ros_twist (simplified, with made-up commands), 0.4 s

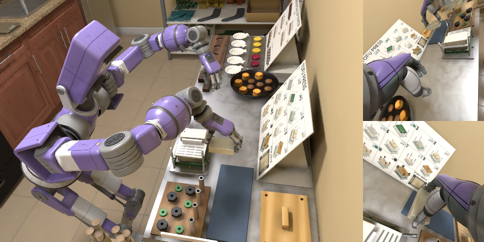R 592 19 147, 0 0 -100, 100 -2 0, 89, tips 14 -8 124, 21 97 127, 4 95 125, -12 95 122. L 494 363 150, 0 -1 -100, -70 71 -1, 42, tips 15 -18 125, 23 -76 125, 6 -75 126, -10 -40 66. Base. Camera 705 -759 936, -24 72 -65, 97 23 -10

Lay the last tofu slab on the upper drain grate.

right_twist: {linear: {x: -0.205, y: 0.057, z: 0.022}, angular: {x: -0.01, y: 0.01, z: 0.06}}
right_gripper: {position: 0.072}
right_thumb: {thumb_x: 0.002, thumb_y: 0.002, thumb_z: 0.001}
right_index: {index_x: 0.000, index_y: 0.000, index_z: 0.000}
right_middle: {middle_x: 0.000, middle_y: 0.000, middle_z: 0.000}
right_ring: {ring_x: 0.000, ring_y: -0.003, ring_z: 0.000}
left_twist: {linear: {x: 0.000, y: 0.000, z: 0.000}, angular: {x: 0.00, y: 0.00, z: 0.00}}
left_gripper: {position: 0.043}
left_thumb: {thumb_x: 0.000, thumb_y: 0.000, thumb_z: 0.000}
left_index: {index_x: 0.000, index_y: 0.000, index_z: 0.000}
left_middle: {middle_x: 0.000, middle_y: 0.000, middle_z: 0.000}
left_ring: {ring_x: 0.000, ring_y: 0.000, ring_z: 0.000}
cmd_vel: {linear: {x: 0.000, y: 0.000}, angular: {z: 0.000}}
